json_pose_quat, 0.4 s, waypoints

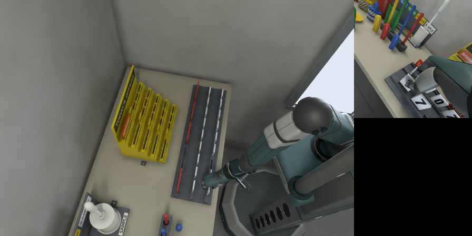R 51 461 48, -7 9 -99, 11 99 9, 0, tips 16 39 124, 16 56 125, 7 43 70. Base. Camera -200 691 1245, 45 -13 -88, -22 -98 3
{"arm": {"position": [0.051, 0.461, 0.048], "rotation": [0.035, -0.053, -0.997, -0.045], "gripper": 0.000, "thumb": [0.016, 0.039, 0.124], "index": [0.016, 0.056, 0.125], "middle": [0.007, 0.043, 0.070]}, "base": [0.000, 0.000, 0.000]}

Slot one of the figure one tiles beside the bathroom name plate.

{"arm": {"position": [0.070, 0.471, 0.117], "rotation": [0.033, -0.072, -0.995, -0.056], "thumb": [0.017, 0.048, 0.121], "index": [0.018, 0.047, 0.122], "middle": [0.007, 0.043, 0.065]}}
